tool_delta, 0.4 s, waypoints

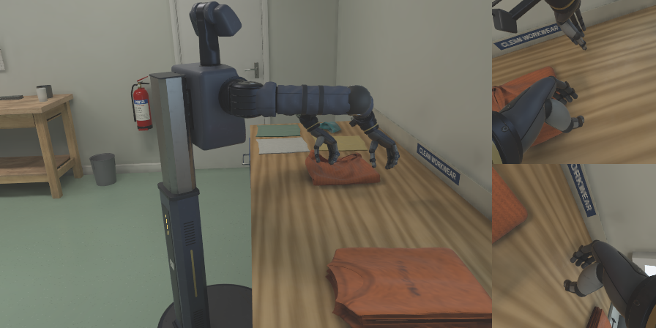R 495 554 1449, -13 90 -41, 97 19 12, 40, tips 15 19 124, 21 74 125, 4 74 125, -12 75 122, -28 77 109. L 295 555 1531, -15 90 -41, -98 -17 -3, 40, tips 15 -19 124, 21 -74 125, 4 -74 125, -12 -75 122, -27 -76 109. Base. Camera 1490, -2 34 94, 100 4 0

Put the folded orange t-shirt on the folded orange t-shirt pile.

R549513485476517458501t500500500i500500500r500499500l500500500 L484502501520482470501t500500500i500500500m500500500r500500500l500500500 B500500500
